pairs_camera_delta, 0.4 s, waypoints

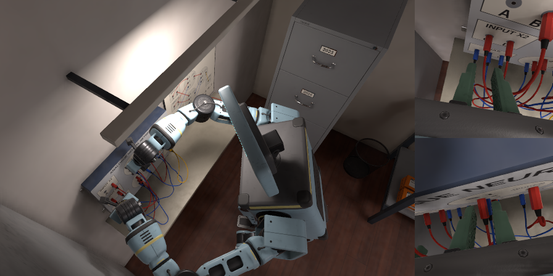R -322 128 1160, -45 36 82, 53 -63 56, 22. L -363 283 1103, -44 14 89, 54 -75 38, 22. Base. Camera 1346, 1 -54 -84

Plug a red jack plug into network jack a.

R: position x=+42 y=-3 z=-30 rotation rx=-0.8 ry=+5.1 rz=+3.1 | L: position x=+17 y=+8 z=-10 rotation rx=-1.5 ry=-1.2 rz=-3.8 | base forward=+0 left=+0 turn_left=+0.0
